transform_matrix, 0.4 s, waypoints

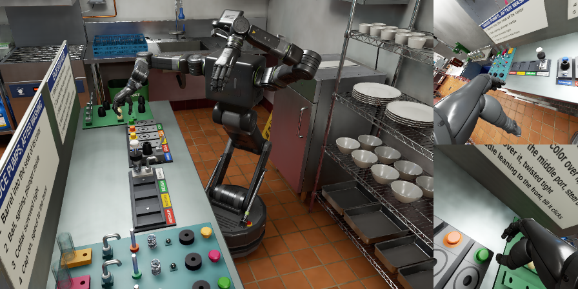R 411 -424 995, -1 0 -100, 73 -68 -1, 36, tips 17 22 125, 24 72 125, 6 73 125, -10 40 66, -21 40 59. L 439 165 1274, 0 0 -100, -100 0 0, 96, tips 15 12 123, 21 -106 124, 4 -106 125, -13 -107 122, -28 -104 102. Base. Camera 1510 761 1705, -75 -43 -50, -50 86 2
right matrix: 0.683 0.730 -0.014 0.411 0.730 -0.683 -0.001 -0.424 -0.010 -0.010 -1.000 0.995; gripper: 0.036; thumb: 0.017 0.022 0.125; index: 0.024 0.072 0.125; middle: 0.006 0.073 0.125; ring: -0.010 0.040 0.066; little: -0.021 0.040 0.059
left matrix: 0.000 -1.000 -0.002 0.439 -1.000 0.000 -0.001 0.165 0.001 0.002 -1.000 1.274; gripper: 0.096; thumb: 0.015 0.012 0.123; index: 0.021 -0.106 0.124; middle: 0.004 -0.106 0.125; ring: -0.013 -0.107 0.122; little: -0.028 -0.104 0.102
base: 0.000 0.000 0.000

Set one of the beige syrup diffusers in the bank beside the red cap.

right matrix: 0.403 0.915 -0.011 0.367 0.915 -0.403 0.002 -0.503 -0.003 -0.011 -1.000 0.983; gripper: 0.039; thumb: 0.015 0.020 0.124; index: 0.024 0.074 0.125; middle: 0.006 0.074 0.125; ring: -0.010 0.040 0.065
left matrix: 0.000 -1.000 -0.001 0.437 -1.000 0.000 -0.001 0.164 0.001 0.001 -1.000 1.275
